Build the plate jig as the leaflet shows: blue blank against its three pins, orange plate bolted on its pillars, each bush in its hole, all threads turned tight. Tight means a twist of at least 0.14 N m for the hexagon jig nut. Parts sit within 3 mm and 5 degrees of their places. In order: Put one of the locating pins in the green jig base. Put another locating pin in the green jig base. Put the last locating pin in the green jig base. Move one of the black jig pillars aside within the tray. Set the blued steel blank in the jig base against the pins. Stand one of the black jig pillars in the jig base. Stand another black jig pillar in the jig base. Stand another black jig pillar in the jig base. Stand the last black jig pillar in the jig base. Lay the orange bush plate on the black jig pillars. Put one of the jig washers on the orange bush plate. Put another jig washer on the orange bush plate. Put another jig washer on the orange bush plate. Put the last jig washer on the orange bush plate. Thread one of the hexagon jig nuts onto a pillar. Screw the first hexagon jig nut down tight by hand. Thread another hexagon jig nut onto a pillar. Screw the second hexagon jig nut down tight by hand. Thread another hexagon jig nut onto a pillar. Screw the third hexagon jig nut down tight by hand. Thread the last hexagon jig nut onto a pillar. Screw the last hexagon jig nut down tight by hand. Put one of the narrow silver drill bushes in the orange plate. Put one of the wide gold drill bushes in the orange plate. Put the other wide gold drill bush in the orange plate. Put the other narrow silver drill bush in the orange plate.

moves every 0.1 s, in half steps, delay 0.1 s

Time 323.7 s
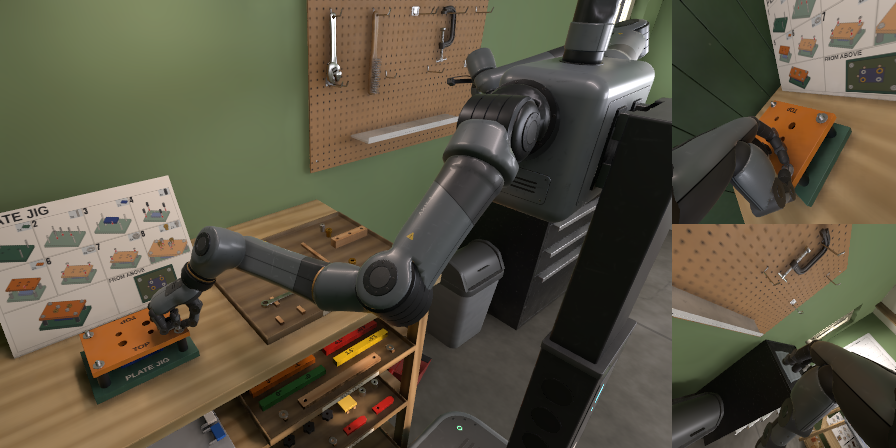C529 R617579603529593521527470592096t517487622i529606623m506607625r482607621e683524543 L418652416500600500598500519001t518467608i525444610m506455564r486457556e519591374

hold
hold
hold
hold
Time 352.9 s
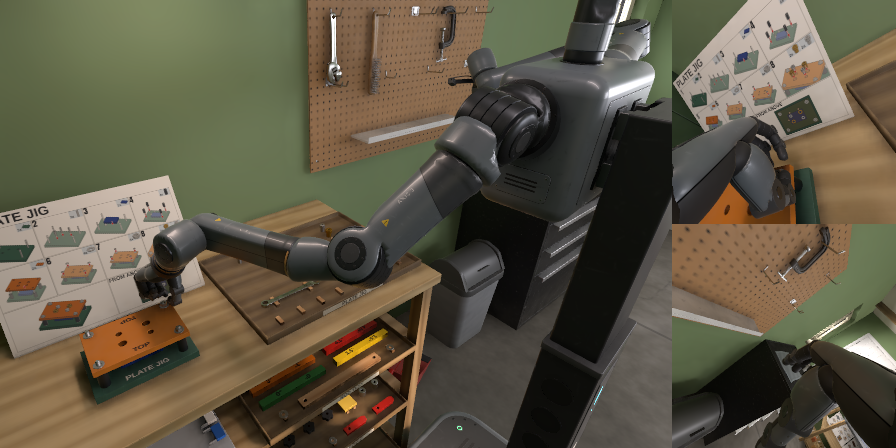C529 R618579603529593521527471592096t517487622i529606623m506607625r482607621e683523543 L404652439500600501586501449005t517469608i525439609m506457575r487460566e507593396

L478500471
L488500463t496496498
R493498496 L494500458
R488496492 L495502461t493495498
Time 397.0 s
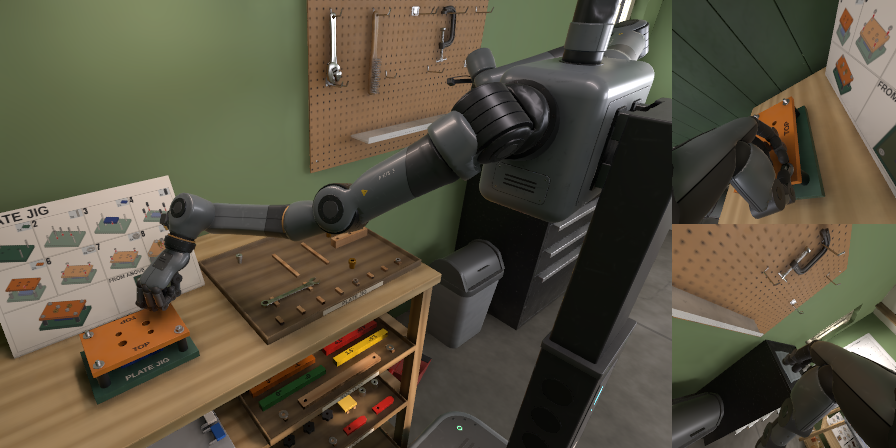C529 R617579603529593521527470592096t517487622i529606623m506607625r482607621e683524543 L403651435500600500552500585001t517468607i525444609m506456572r487460564e501587429

Lt501493497m500500497r500499498
Lt501492497i499509495
L500502500500502500500t501491496
L500502500500516500500i499510494
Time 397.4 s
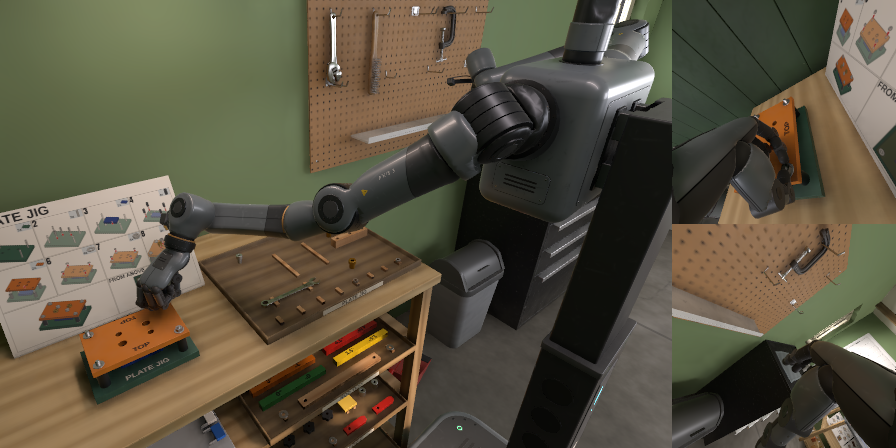C529 R617579603529593521527470592096t517487622i529606623m506607625r482607621e683524543 L403651435500600500552500585001t517468607i525444609m506456568r487459561e501587429

L500500500500530500500t501490496i499511494r500500499
L498500499500538500500m500500499
L498500499500540500500t502489496i499512493
L499502497500540500500
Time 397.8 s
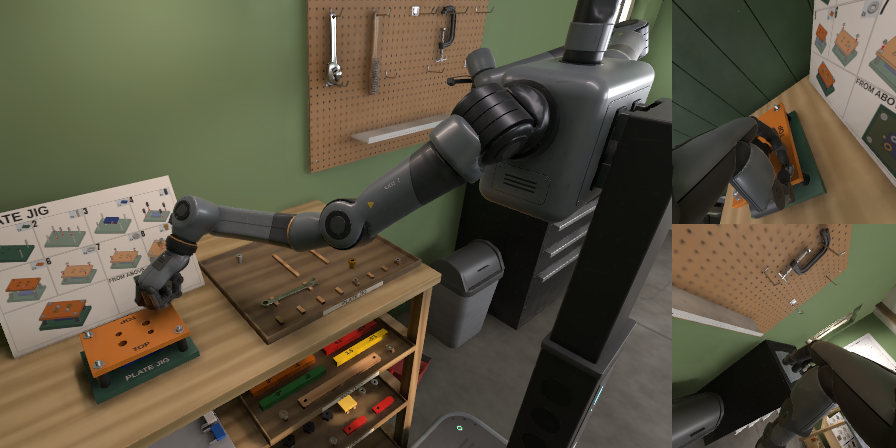C529 R617579603529593521527470592096t517487622i529606623m506607625r482607621e683524543 L403651435500600499569500572001t517468608i525444610m506456567r487459560e504592423

L498502499500538500500t501487494i499513492m500500499r500500499
L498502499500528500500
L500502500500520500500t501485493i499514491r500499499
L500502500500516500500
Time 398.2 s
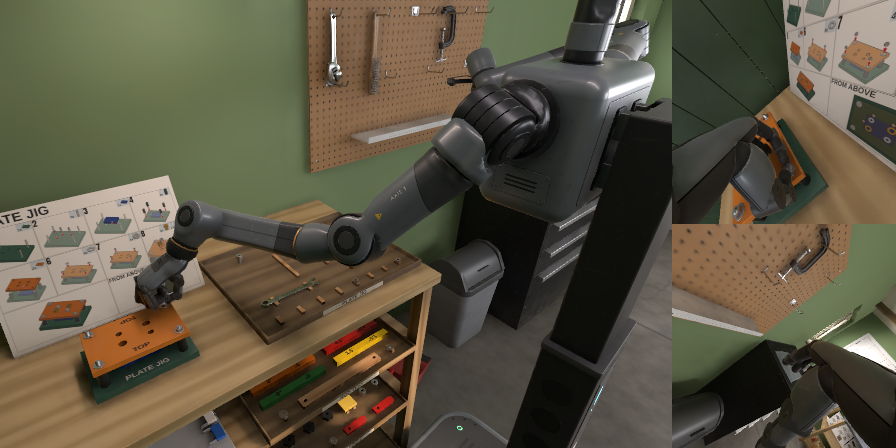C529 R618579603529593521527470592096t517487622i529606623m506607625r482607621e683524543 L403651435500600499584500554002t518468608i525444610m506456566r487459559e508596417

L500502500500514500500t501484492i499515489m500499499r500499499
L500502500500512500500e503502481
L500502500500514500500t501483491i499516488m500500498r500500499
L500502500500514500500
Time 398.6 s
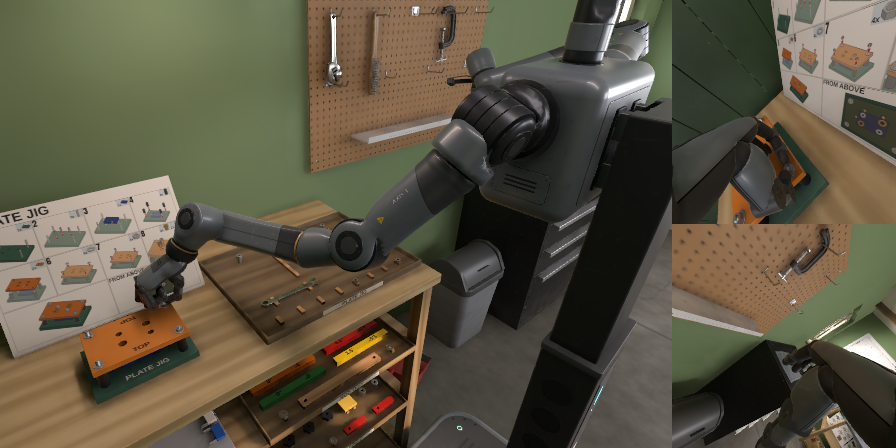C529 R617579603529593521527470592096t517487622i529606623m506607625r482607621e683524543 L403651435500600499589500546003t518468608i525444610m506455565r486457558e509597413

L499502502500514500500
L499502502502514501500
L499502502502514501500
L500502500500514500500
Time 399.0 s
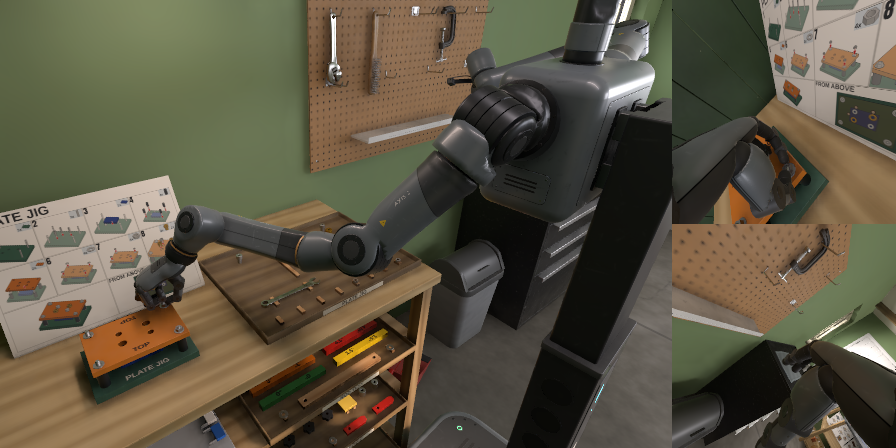C529 R617579603529593521527470592096t517487622i529606623m506607625r482607621e683524543 L403651435500600500593500536002t518468608i525444610m506456564r487458557e510598410

L499502502500516500500
L499500502500524500500
L499500502500532500500
L499500502500538500500
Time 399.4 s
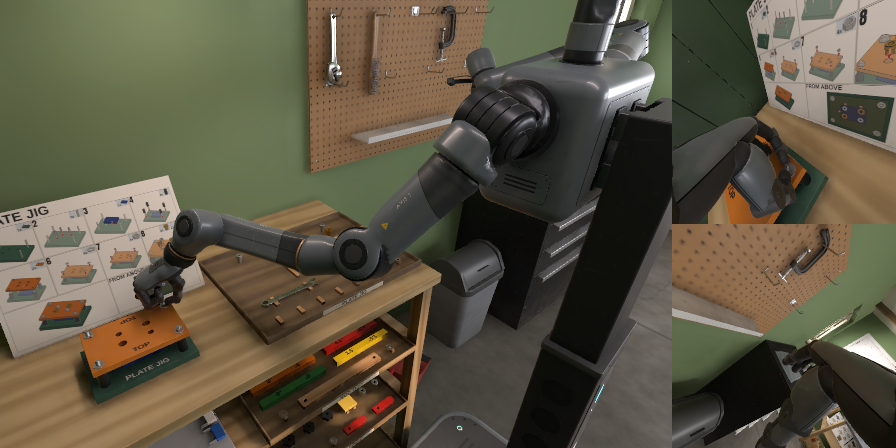C529 R617579603529593521527470592096t517487622i529606623m506607625r482607621e683524543 L403651435500600499598500522002t518468608i525444610m506456564r487458557e511598408

L499500502500540500500
L499500502500540500500
L501498503500540500500
L501498503500538500500
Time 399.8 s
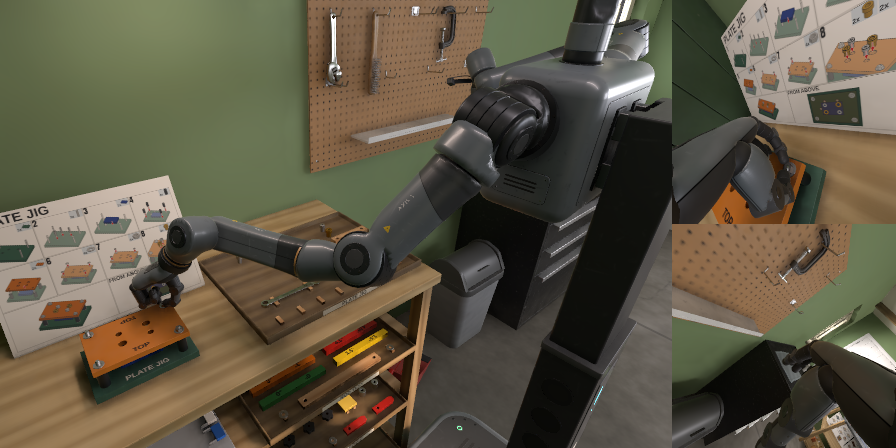C529 R617579603529593521527470592096t517487622i529606623m506607625r482607621e683524543 L402652435500600499600500493001t517467608i525444609m506456564r487458557e511598402

L501498503502536501500
L501498503502522501500
L501498503500508500500
hold
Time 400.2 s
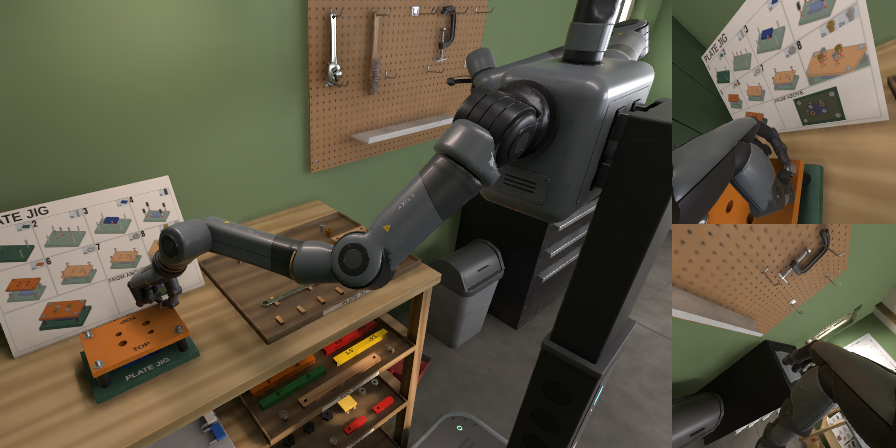C529 R617579603529593521527470592096t517487622i529606623m506607625r482607621e683524543 L402652435500600500596500473001t517467608i525444609m506456564r487458557e510596398

L502500501
hold
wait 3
L501498503500510500500
L501498503500520500500
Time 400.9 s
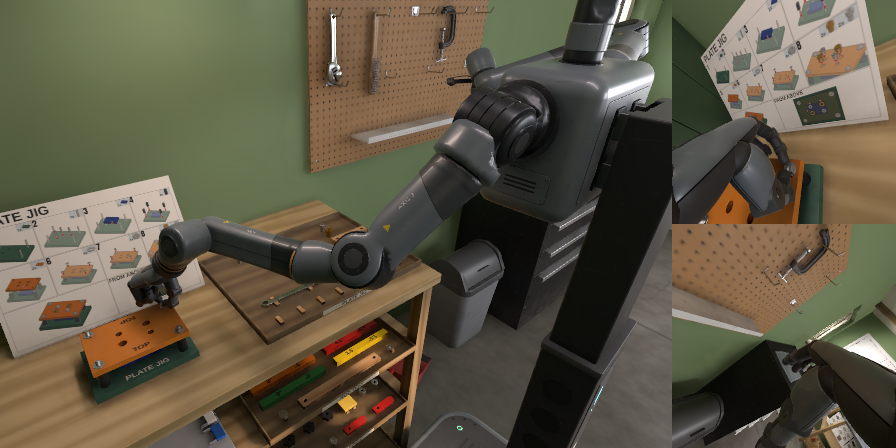C529 R617579603529593521527470592096t517487622i529606623m506607625r482607621e683524543 L402652435500600499596500473001t517467608i525444609m506456564r487458557e510596398

L501498503500522500500
L502498501500522500500
hold
L502500501500506500500
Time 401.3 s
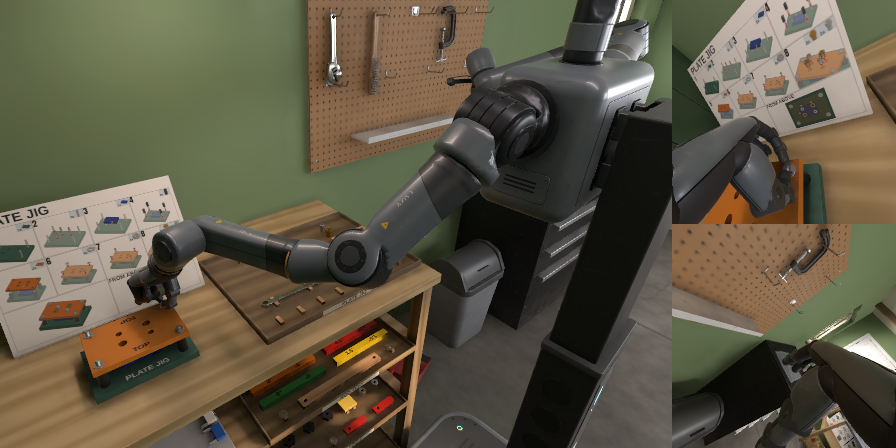C529 R617579603529593521527470592096t517487622i529606623m506607625r482607621e683524543 L402652435500600499591500458002t517468608i525444610m506456564r487458557e508594396

hold
hold
L502500501500510500500
L502498501500520500500
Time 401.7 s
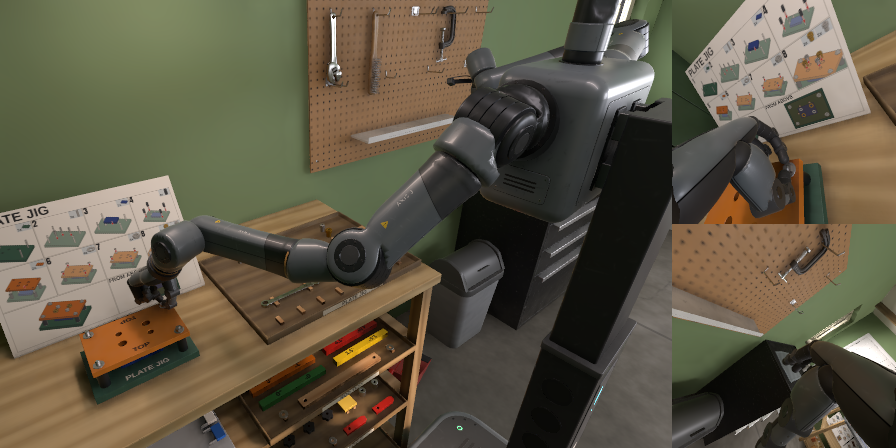C529 R617579603529593521527470592096t517487622i529606623m506607625r482607621e683524543 L402652435500600499590500457002t517468608i525444610m506456564r487458557e508594396

L502498501500524500500
L502498501502524501500
hold
L502498501500506500500
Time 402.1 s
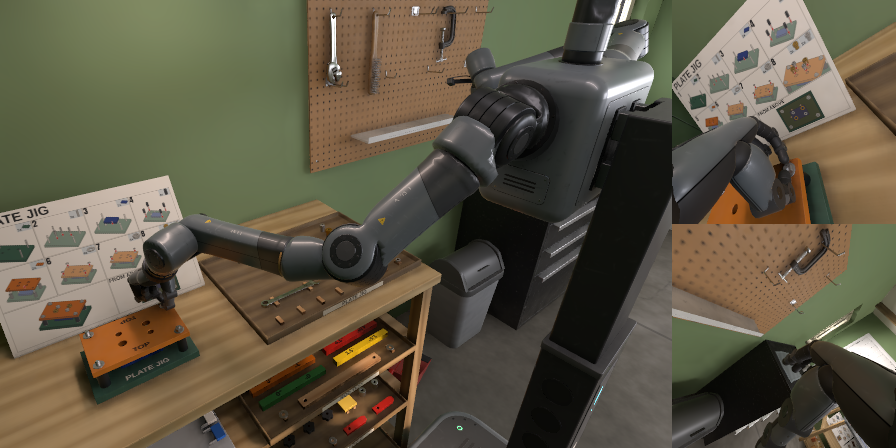C529 R617579603529593521527470592096t517487622i529606623m506607625r482607621e683524543 L402652435499600500582500443002t518468608i525444610m506456564r487458557e506592395

hold
hold
Lt502486493i499513491r500500499
Lt501495498i500505498
Lt500501500i500499500r500500501
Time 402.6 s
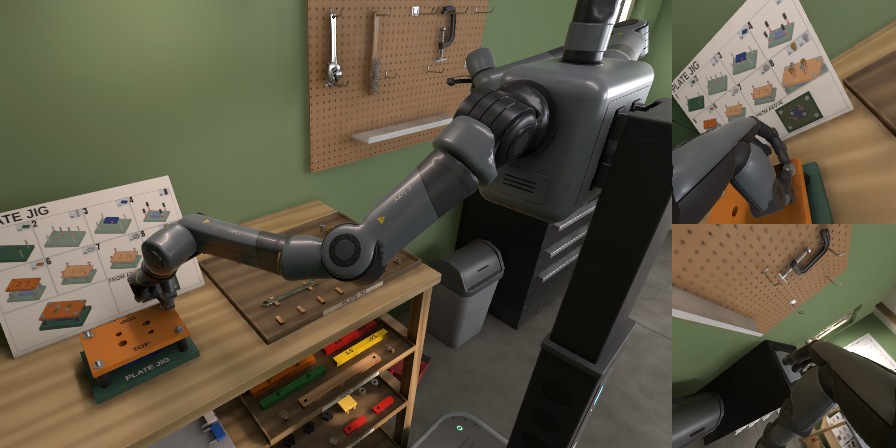C529 R617579603529593521527470592096t517487622i529606623m506607625r482607621e683524543 L402652435500600500582500442002t518468608i525444610m506456564r486458557e506591395

Lt500502500r500500501
Lt500503500i500497500
Lt500504500i501494500m500500502r500501501
L498500499t500505500i501492499m500500506r500501505
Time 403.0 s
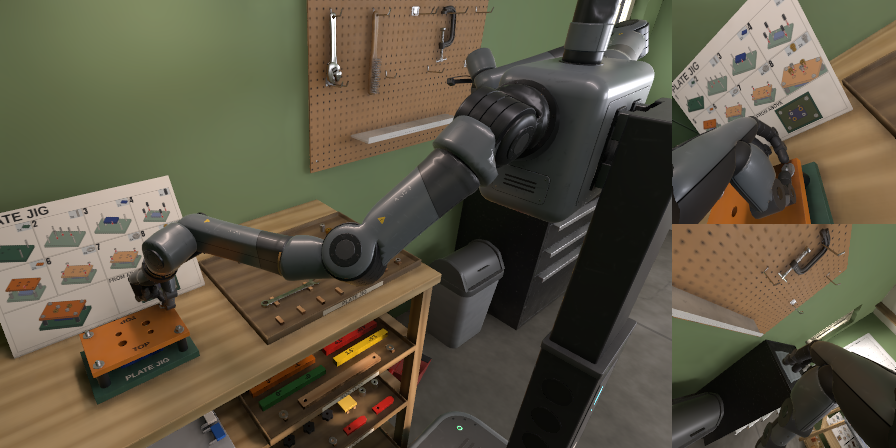C529 R617579603529593521527470592096t517487622i529606623m506607625r482607621e683524543 L402651435500600500581500442004t518470608i525442610m506456564r487458558e506591395

Lt500502499m500500506r500502506
Lm500500506r500501506
Lm500500505r500501504
hold
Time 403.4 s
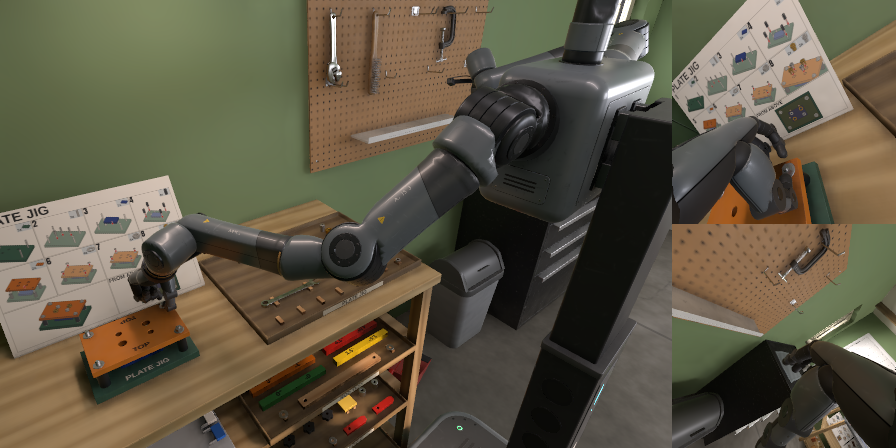C529 R617579603529593521527470592096t517487622i529606623m506607625r482607621e683524543 L402652435500600499581500442011t518473608i526435609m506456571r487460564e506591395

Lm500500502
Lm500500501r500500501
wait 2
L501482498t500499500i500501500
L504462501t500496499i500504499m500500499r500500499
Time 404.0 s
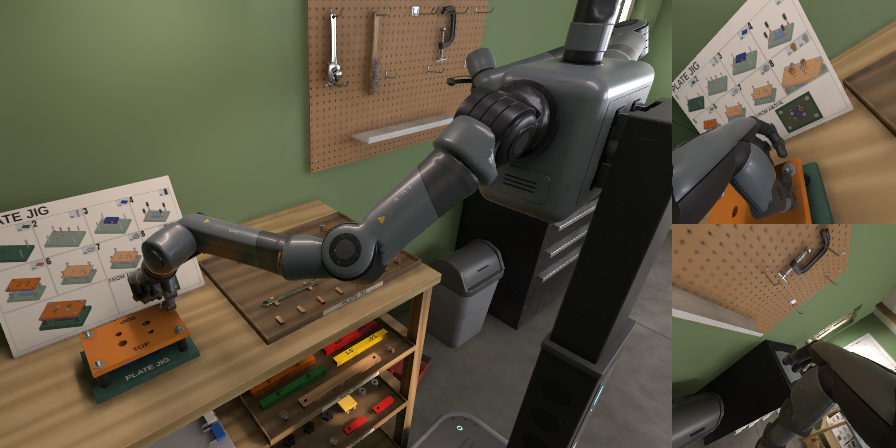C529 R617579603529593521527470592096t517487622i529606623m506607625r482607621e683524543 L402652435500600499582500442011t518473607i526434609m506456574r487460567e506591395

L526452508t500499500i500501500m500500501r500499500
L551458517500498500500t500496499i500503499m500500499r500500499
L575474528498488499500t500500501i500500501m500500501r500500501
L592490535499476497500t500500499i500502500m500501500r500500501
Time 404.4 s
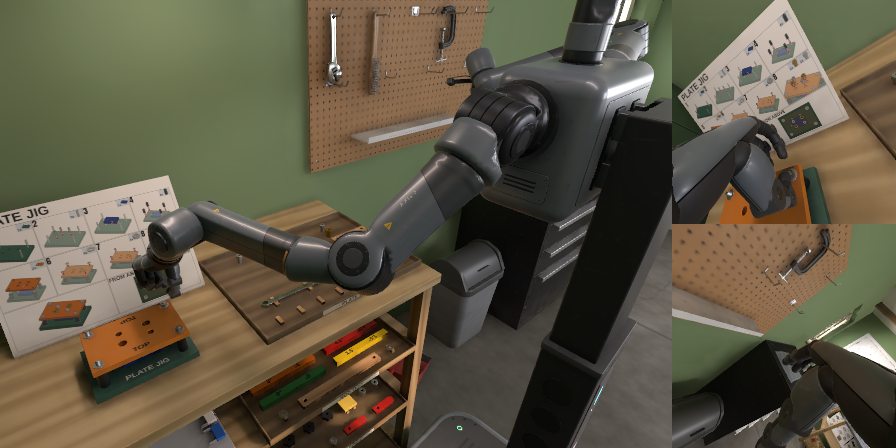C529 R617579603529593521527470592096t517487622i529606623m506607625r482607621e683524543 L407643437499600499582500443008t518470607i525437608m506456574r487460566e510593389

L601502539501468498500t500501501i500499501m500500501
L601506539500468500500
L601510539500468500500i500499500
L601510539501468498500
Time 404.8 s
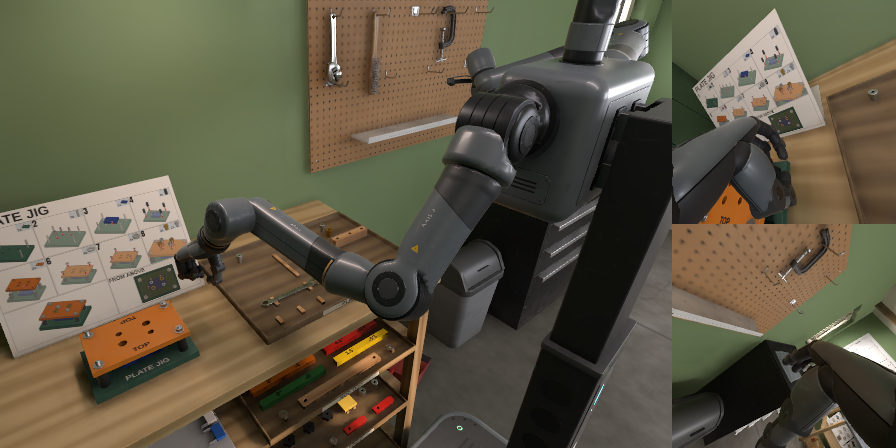C529 R617579603529593521527470592096t517487622i529606623m506607625r482607621e683524543 L428642445499600500592500460007t518470608i525437609m506456575r487460567e525602385

L601510539499468497500
L601510539498468499500
L603510540498468499500
L603510540498470499500
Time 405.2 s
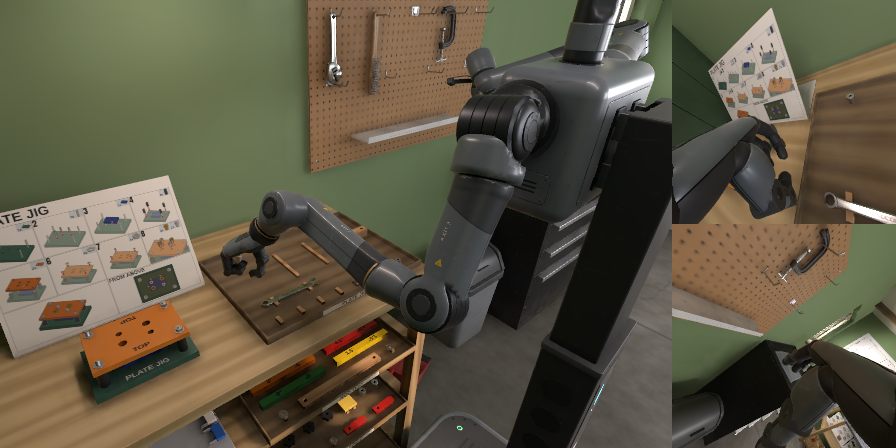C529 R617579603529593521527470592096t517487622i529606623m506607625r482607621e683524543 L450643453499600500599501483008t518470608i525437609m506456575r487460567e541610389

L603510540498470499500
L602510542499468497500e547510519
L602508542501468498500e528504509
L600508541500468500500e516502506
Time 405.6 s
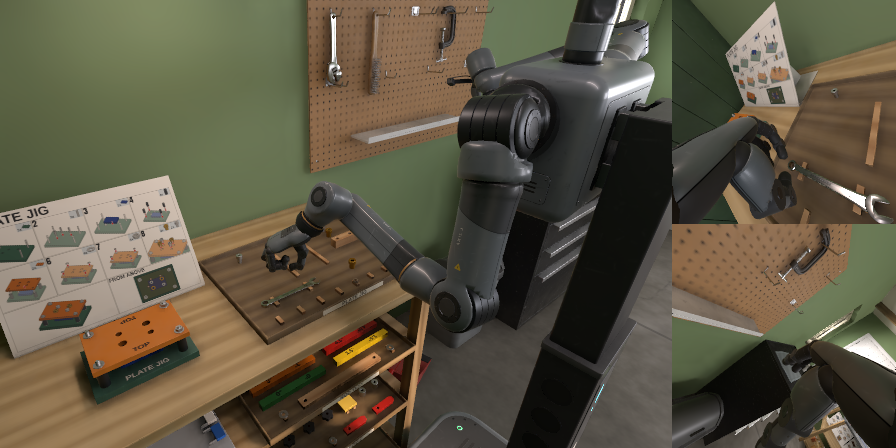C529 R617579603529593521527470592096t517487622i529606623m506607625r482607621e683524543 L471644461500600500600500506008t518470608i525437609m506456575r487460567e554614394

L602510542498468499500e508504510
L600510541499470497500e510504521
L602514542499470497500e529508536
L599520539498470499500e544508546
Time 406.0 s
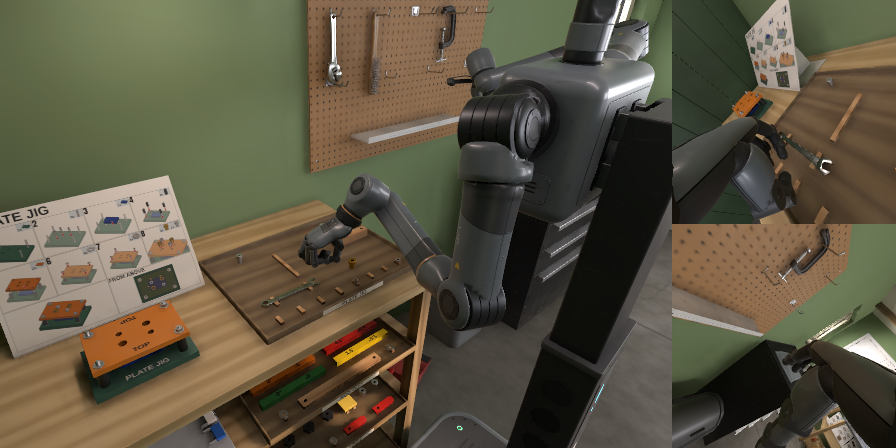C529 R617579603529593521527470592096t517487622i529606623m506607625r482607621e683524543 L493646469499600501596500529008t518470608i525437609m506456575r487460567e557614396

L588528534498468499500e545504547
L569536527498468499500
L544542517499470497500
L521544509501470498500e507502529
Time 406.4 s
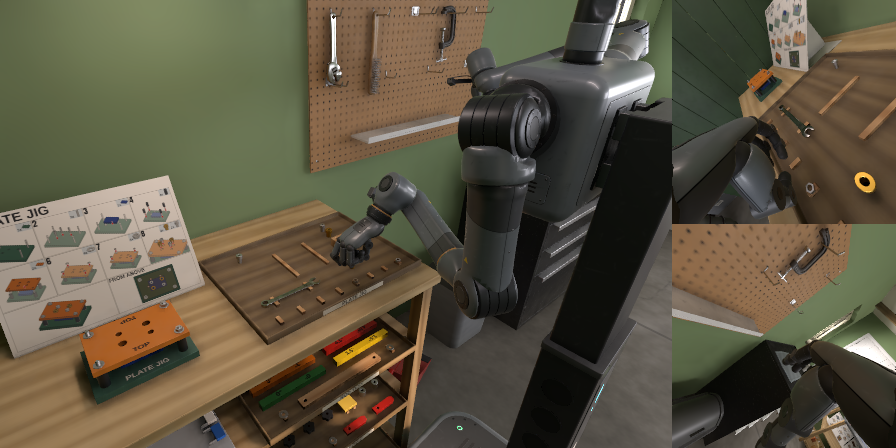C529 R618579603529593521527470592096t517487622i529606623m506607625r482607621e683524543 L511651476499600500586501550008t518470608i525437609m506456575r487460567e566615405

L506538502500470500500e487502520
L500530500500472500500e479502517
L498520499500482500500e482502509
L500514500e484502502
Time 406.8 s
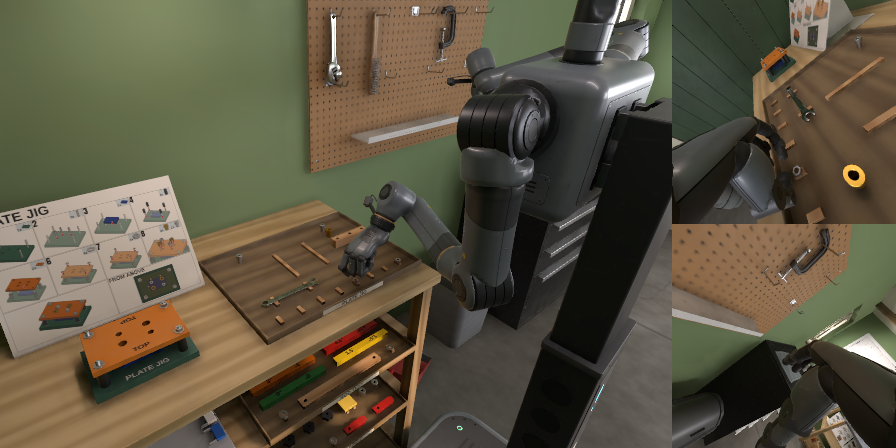C529 R617579603529593522527470592096t517487622i529606623m506607625r482607621e683524543 L514659477500600500573500568008t518470608i525437609m506456575r487460567e565616410

L500508500e489500498
hold
L500502500
hold
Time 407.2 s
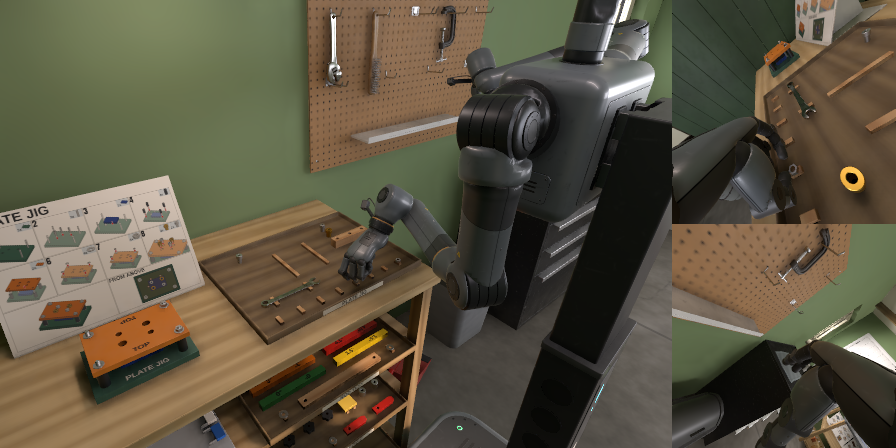C529 R617579603529593521527470592096t517487622i529606623m506607625r482607621e683524543 L514661477500600500571500570008t518470608i525437609m506456575r487460567e563616410

hold
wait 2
L500502500
L499506502
L497508505500498500500
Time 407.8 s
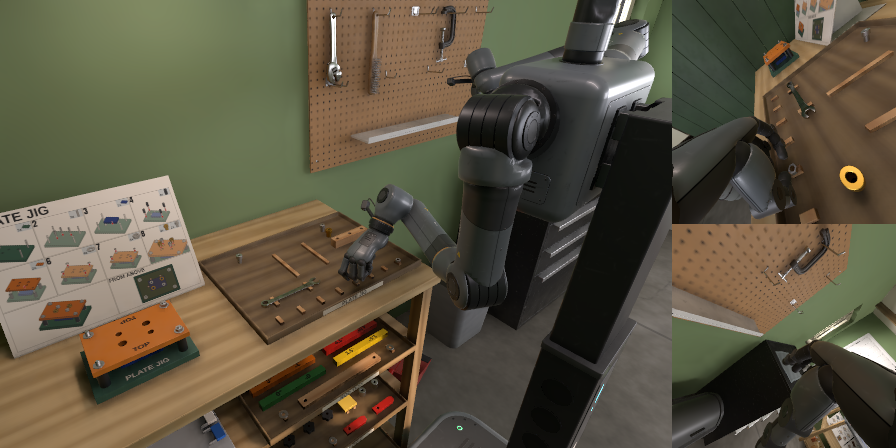C529 R617579603529593521527470592096t517487622i529606623m506607625r482607621e683524543 L514662477500600500572500570008t518470608i525437609m506456575r487460567e563616410

L497510505
L497510505
L498510503
L499510502500498500500
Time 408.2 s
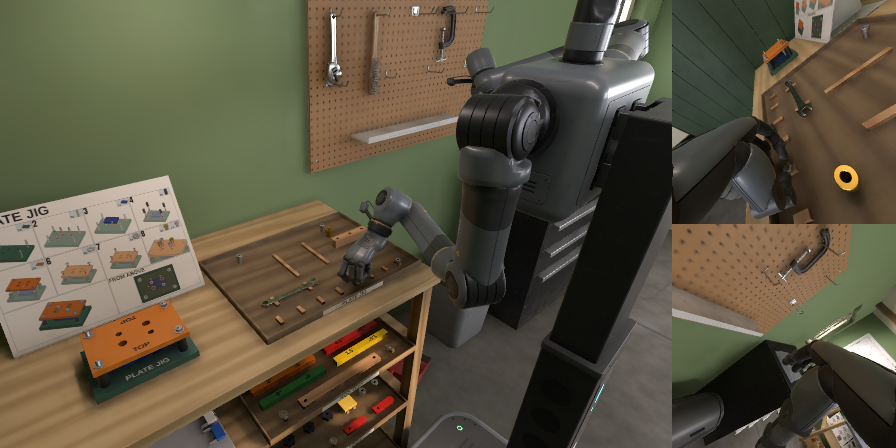C529 R617579603529593521527470592096t517487622i529606623m506607625r482607621e683524543 L513664478500600500571500570008t518470608i525437609m506456575r487460567e563616412

L501512498
L501510498
L500508500
L500506500500498500500
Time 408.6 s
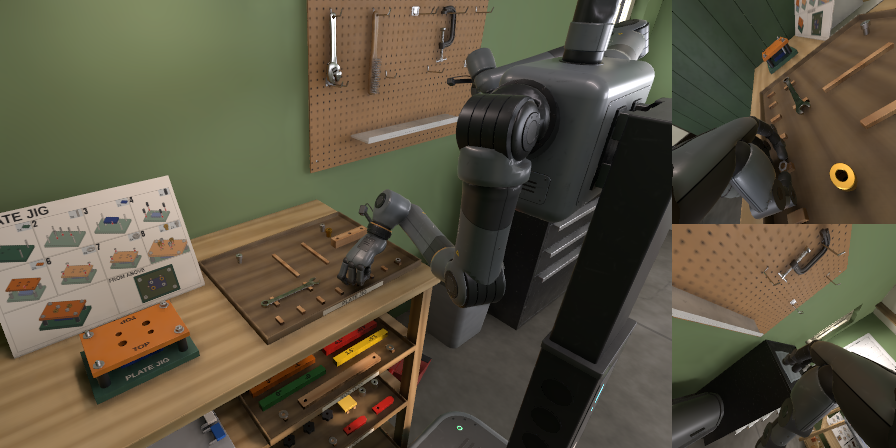C529 R617579603529593521527470592096t517487622i529606623m506607625r482607621e683524543 L513666478500600500570500571008t518470608i525437609m506456575r487460567e563616412

hold
hold
hold
Lt500495499i500505500
hold
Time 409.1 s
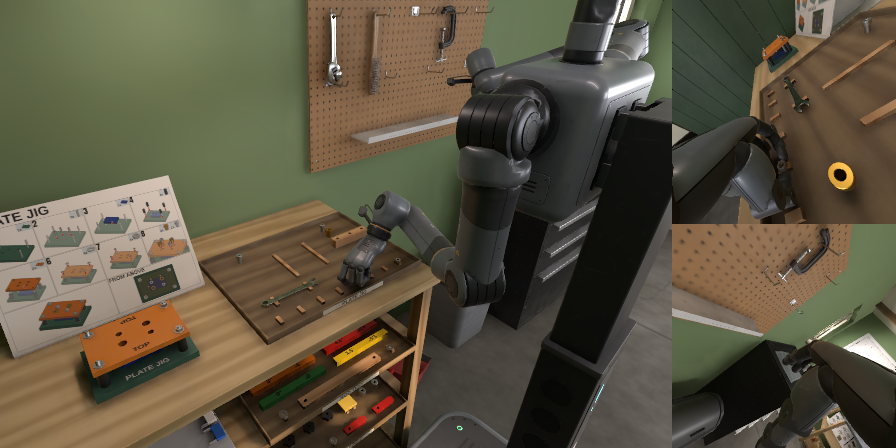C529 R617579603529593521527470592096t517487622i529606623m506607625r482607621e683524543 L513667478500600500570500572007t518470608i525437609m506456575r487460567e563616412

Lt500496500i500505500
Lt500502500i500501500
Lt500500499i500502498m500500499r500500499
Lt501498498i500503498m500500497r500500497
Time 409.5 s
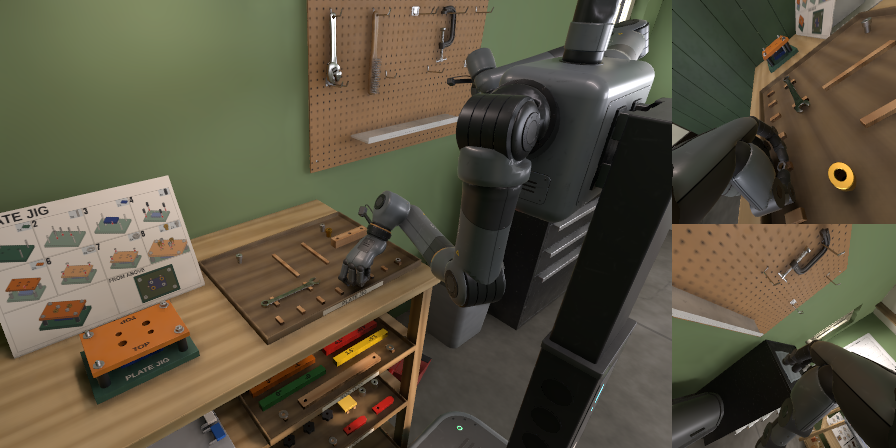C529 R617579603529593521527470592096t517487622i529606623m506607625r482607621e683524543 L513667478500600500570500572003t517468608i525441609m506456575r487460567e563616412

hold
Lt501496499i500503499m500500497r500500497
Lt500497499m500500497r500500497
Lm500500497r500500497
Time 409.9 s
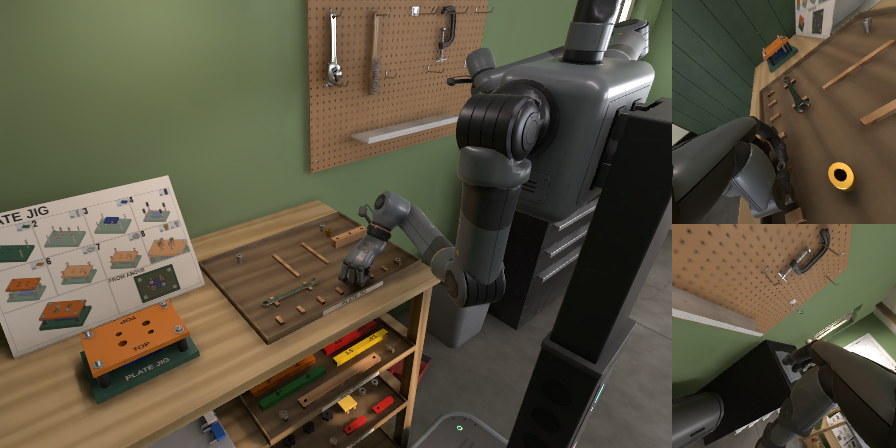C529 R617579603529593521527470592096t517487622i529606623m506607625r482607621e683524543 L513667478500600500570500572002t518467607i525442608m506456571r487460563e563616412

Li500503499m500500497r500500497
L500494500t501497499m500500497r500500497
L500488500
L500480500m500500497r500499498
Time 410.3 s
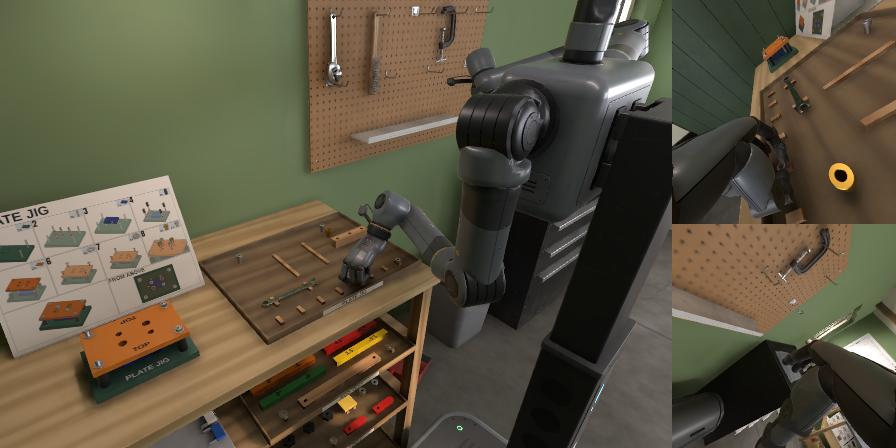C529 R617579603529593521527470592096t517487622i529606623m506607625r482607621e683524543 L513666478500600500570500572001t517467607i525442608m506456568r487459559e563616412

L500472500
L495464497
L488454492
L474450481
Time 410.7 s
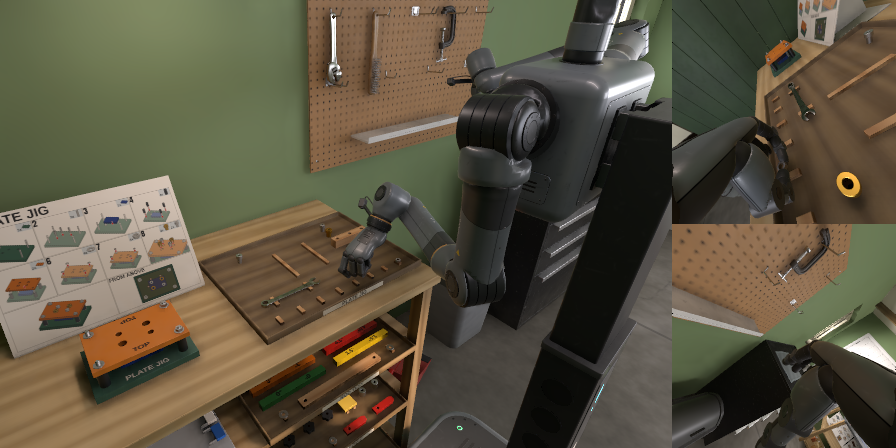C529 R617579603529593521527470592096t517487622i529606623m506607625r482607621e683524543 L513659478500600500570500572001t517467607i525442608m506456565r487459558e563616412

L456450468
L438454456500506500500e467502471
L423458446500514500500e458498455
L415464441500520500500e456494447
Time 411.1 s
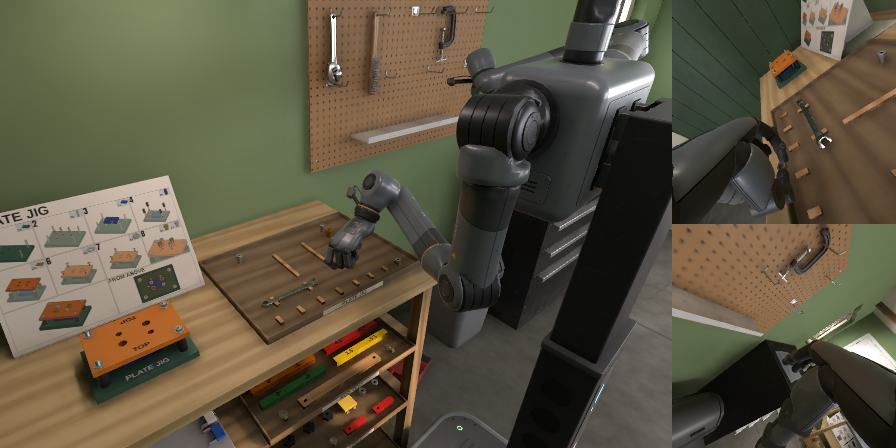C529 R618579603529593521527471592096t517487622i529606623m506607625r482607621e683524543 L502649471500600500572500569001t517467607i525442608m506456565r487459558e559616409

L416468439500522500500e460492445
L416468439499522502500e462488446
L415466441499520502500e462484448
L415466441502520501500e464482450
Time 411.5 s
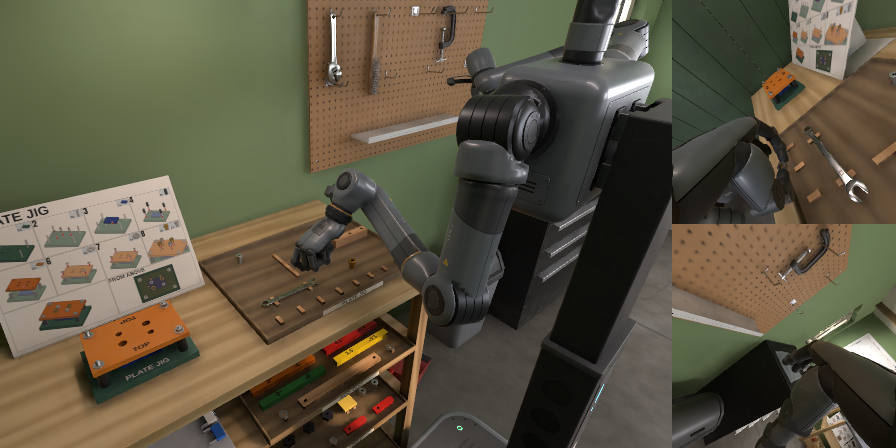C529 R617579603529593521527470592096t517487622i529606623m506607625r482607621e683524543 L483642457500600500582500557001t517467607i525442608m506456565r487459558e550614397

L413468439502522501500
L414468438499522502500
L414468438499522502500
L416468439502520501500
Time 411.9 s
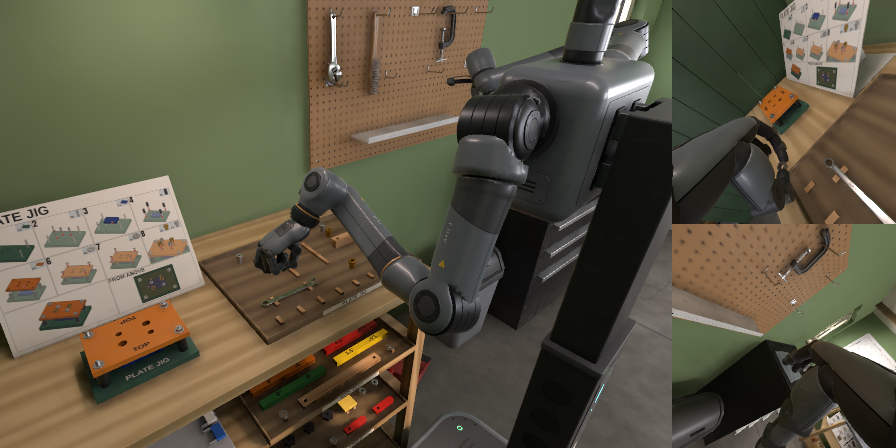C529 R617579603529593521527470592096t517487622i529606623m506607625r482607621e683524543 L464636444500600499590500543001t517467607i525442608m506456565r487459558e543610387

L415466441502520501500e466472461
L415468441499522502500e463468461
L414468438499522502500e465468467
L414468438502520501500e466470472
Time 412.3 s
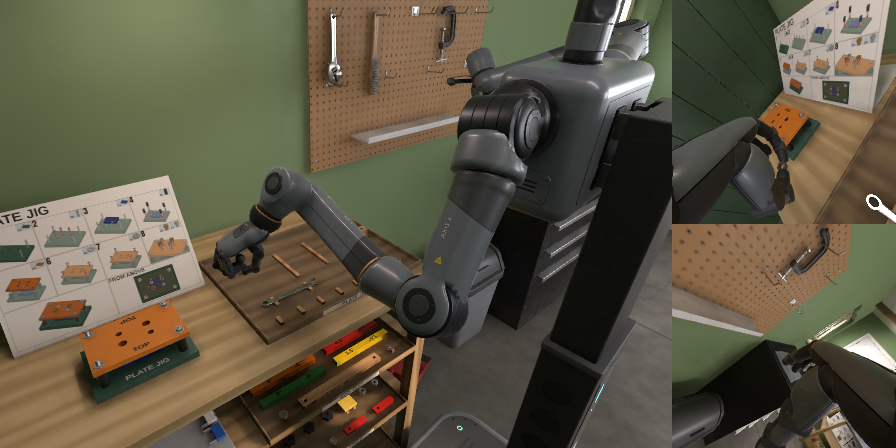C529 R617579603529593521527470592096t517487622i529606623m506607625r482607621e683524543 L446629432500600499596500528001t517467607i525442608m506456565r487459558e535604380

L413466439502520501500
L415468441501522503500
L415468441501522503500
L414468438500520500500
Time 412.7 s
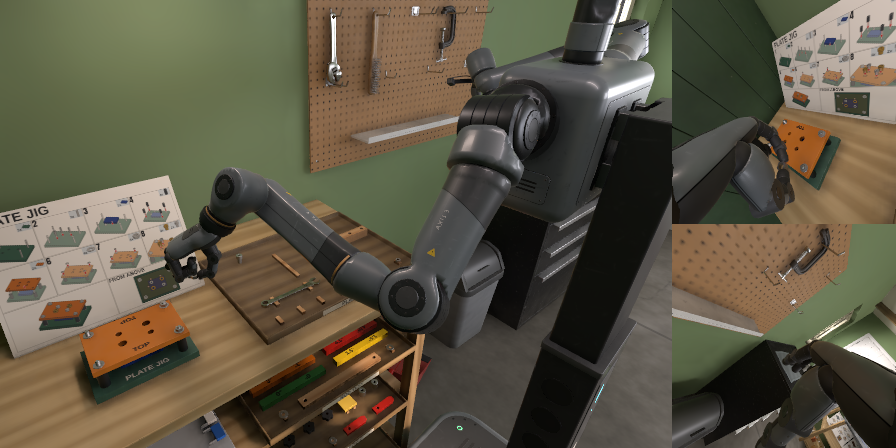C529 R617579603529593521527470592096t517487622i529606623m506607625r482607621e683524543 L427622419500600500599500513001t517467607i525442608m506456565r487459558e527598375

L416468439500520500500
L415470441501522503500
L415470441501522503500
L416470439500520500500
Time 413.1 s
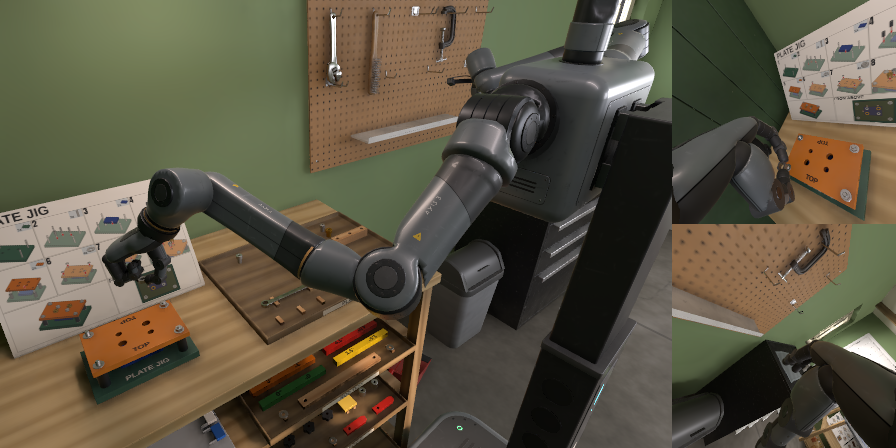C529 R617579603529593521527470592096t517487622i529606623m506607625r482607621e683524543 L408616406500600500600500497001t517467607i525442608m506456565r487459558e517589373

L415472441500520500500
L421476445499522502500
L435484454499522502500
L456494468499514502500
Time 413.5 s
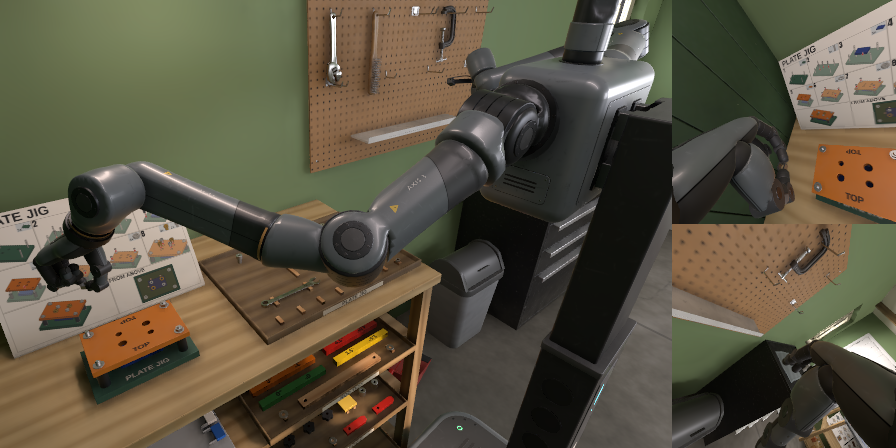C529 R617579603529593521527470592096t517487622i529606623m506607625r482607621e683524543 L391610393500600500598500481001t517467607i525442608m506456565r487459558e504577377

L478504483
L493510493
L498506499500500500500
hold
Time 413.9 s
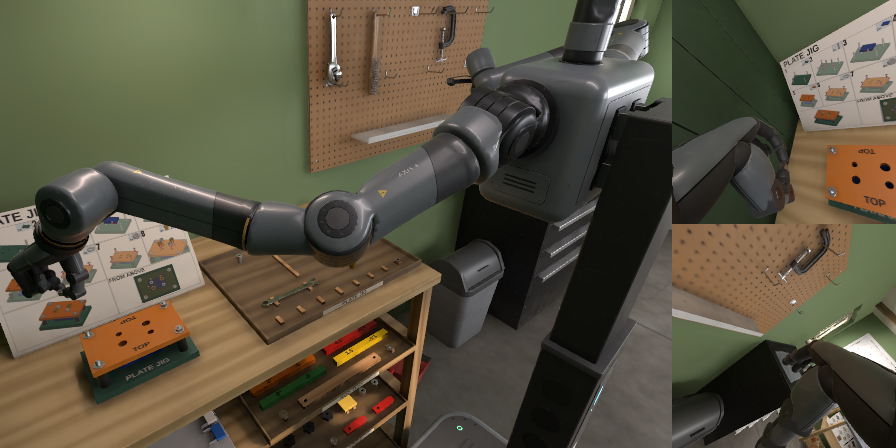C529 R617579603529593521527470592096t517487622i529606623m506607625r482607621e683524543 L386610390499600500597500477001t517467607i525442608m506456565r487459558e498571381

hold
hold
R500504500 L500504500
R500512500e500514500 L501514498e502512494
R500526500e500528500 L501526498e502526494
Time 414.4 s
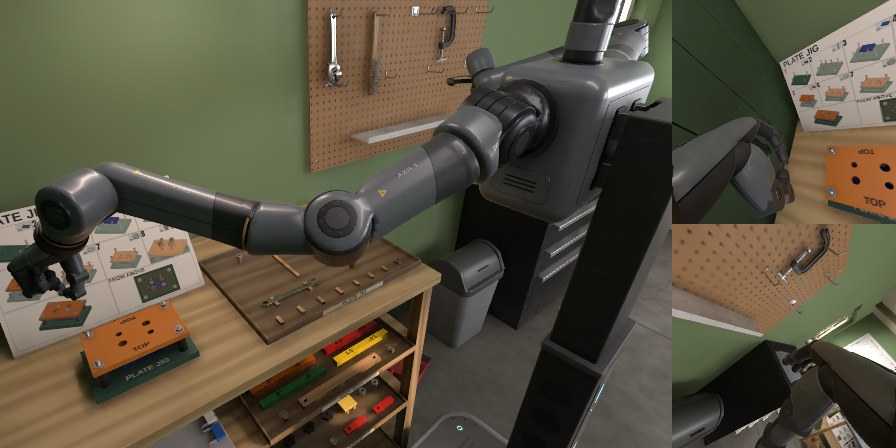C529 R617579603529593521527470592096t517487622i529606623m506607625r482607621e683524544 L386610390499600500597500477001t517467607i525442608m506456565r487459558e498571381

R500538500e501540498 L502538501e501540498
R500546500e500544500 L499546502e502544501
R500556500e499548502 L499558502e501548503
R500552500e499548502 L500552500e502548501
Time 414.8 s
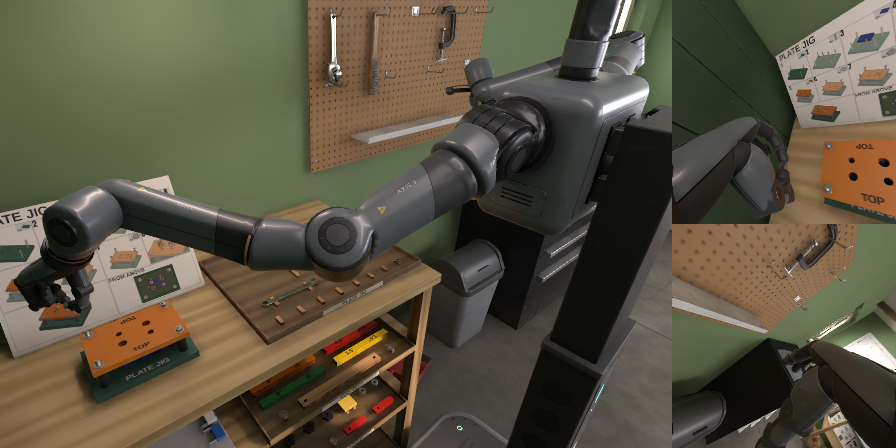C529 R617587603529593521527470592096t517487622i529606623m506607625r482607621e683532544 L386618390499600500597501477001t517467607i525442608m506456565r487459558e498579381

R500546500e500546500 L500546500e502546501
R500544500e500544500 L501542498e500544500
R500542500e500544500 L502542501e500544500
R500544500e500544500 L502544501e501544498
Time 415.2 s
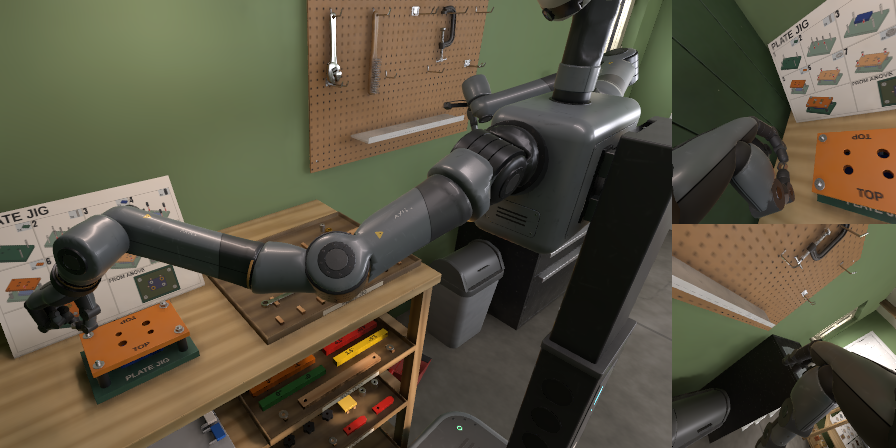C529 R617598603529593521527470592096t517487622i529606623m506607625r482607621e682542544 L386629390500600500597500477001t517467607i525442608m506456565r487459558e498589381

R502544501e500542500 L500544500e500544500
R500544500e500544500 L500544500e500544500
R501542498e501544498 L500542500e500544500
R501544498e500544500 L500542500e500544500
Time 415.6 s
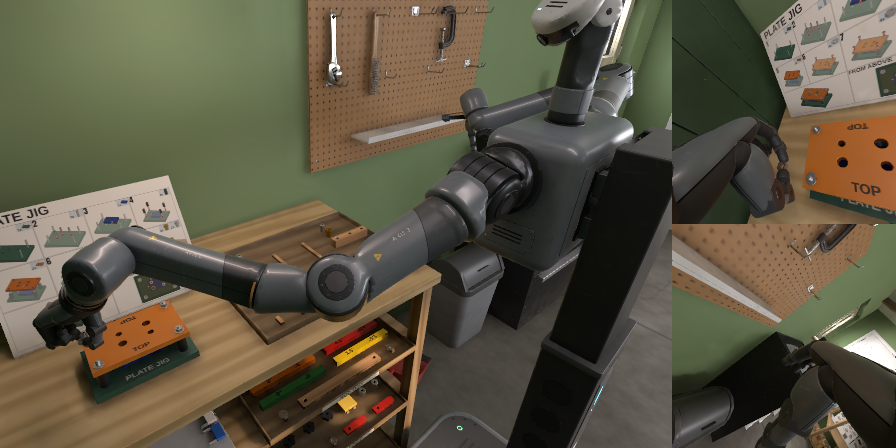C529 R617608603529593521527470592096t517487622i529606623m506607625r482607621e682551544 L386639390500600500597500477001t517467607i525442608m506456565r487459558e498598381

R500542500e500544500 L500542500e500544500
R500536500e501542498 L500536500e501542498
R500526500e501534498 L500526500e499534497
Re501516498 Le501516498
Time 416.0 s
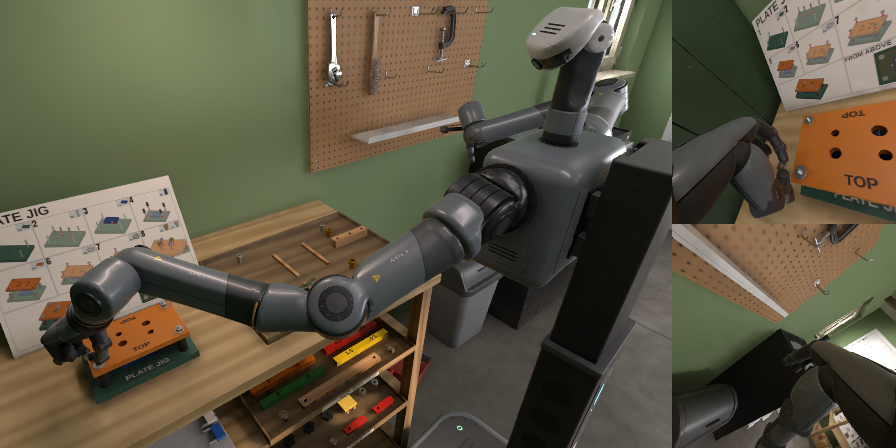C529 R617617603529593521527470592096t517487622i529606623m506607625r482607621e683561544 L386648390499600500597500477001t517467607i525442608m506456565r487459558e498608381

L501502498
Li500504498r500499500
hold
hold
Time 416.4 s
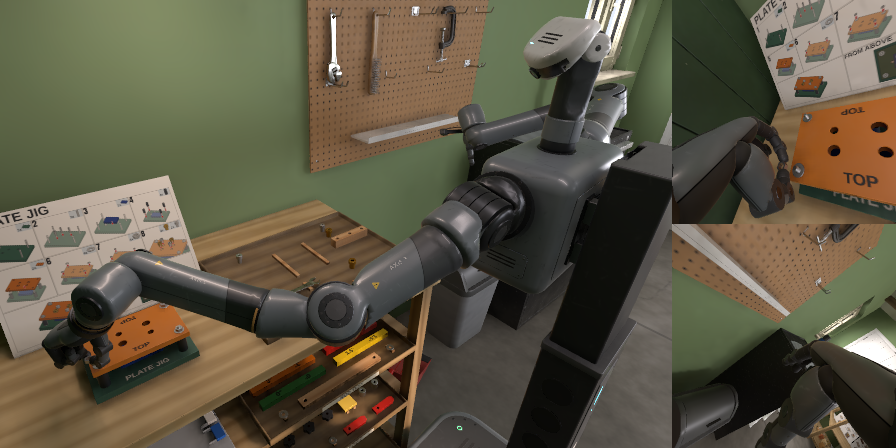C529 R617618603529593521527470592096t517487622i529606623m506607625r482607621e683563543 L386649390499600500597501477001t517467607i525443608m506456565r487458558e498610381

hold
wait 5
L501502503
L502504504
L504506505
